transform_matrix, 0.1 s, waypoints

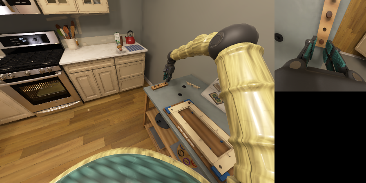R 946 -12 80, -1 0 -100, 75 66 -1, 30. Base. Camera 129 27 618, 69 23 -68, 32 -95 0
matrix: -0.664 0.747 -0.006 0.946 0.747 0.664 -0.004 -0.012 0.001 -0.007 -1.000 0.080; gripper: 0.030
base: 0.000 0.000 0.000

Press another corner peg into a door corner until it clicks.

matrix: -0.665 0.747 -0.001 0.951 0.747 0.665 0.004 -0.009 0.004 0.002 -1.000 0.073
base: 0.000 0.000 0.001
